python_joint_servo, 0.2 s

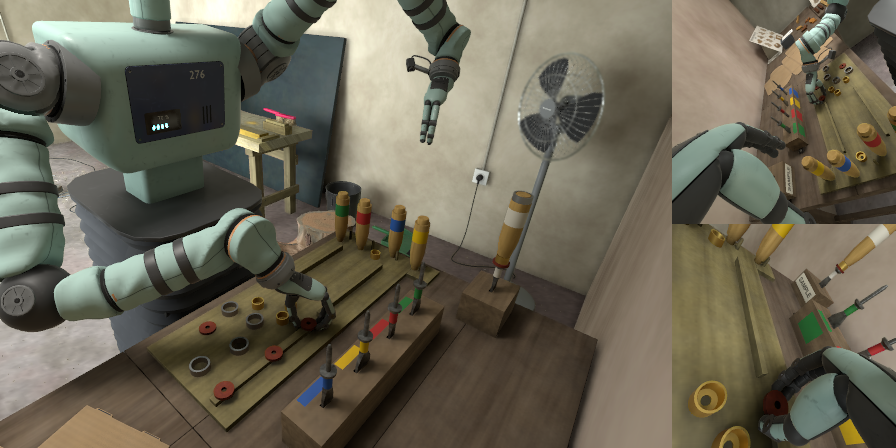R joints 34 22 -45 107 48 -85 44, 437 -9 14, 1 -1 -100, 76 65 0, 25, tips 13 21 105, 20 58 105, 5 59 105. L joints 139 30 139 103 38 101 2, 418 383 277, 0 0 -100, -42 91 0, 81, tips 13 10 103, 20 -89 104, 5 -89 105. Torso joints 252. Base. Camera 778 -379 491, -54 69 -48, 77 64 5
right.servo_j([0.596, 0.390, -0.782, 1.863, 0.839, -1.489, 0.776])
right.gripper.move(0.025)
right.move_thumb(0.013, 0.021, 0.105)
right.move_index(0.020, 0.058, 0.105)
right.move_middle(0.005, 0.059, 0.105)
left.servo_j([2.433, 0.523, 2.422, 1.806, 0.669, 1.762, 0.040])
left.gripper.move(0.081)
left.move_thumb(0.013, 0.010, 0.103)
left.move_index(0.020, -0.089, 0.104)
left.move_middle(0.005, -0.089, 0.105)
torso.move(0.252)
base.move(0.000, 0.000, 0.000)

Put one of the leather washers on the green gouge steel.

right.servo_j([0.614, 0.391, -0.767, 1.894, 0.878, -1.545, 0.804])
right.gripper.move(0.021)
right.move_thumb(0.013, 0.023, 0.104)
right.move_index(0.020, 0.057, 0.105)
right.move_middle(0.005, 0.057, 0.105)
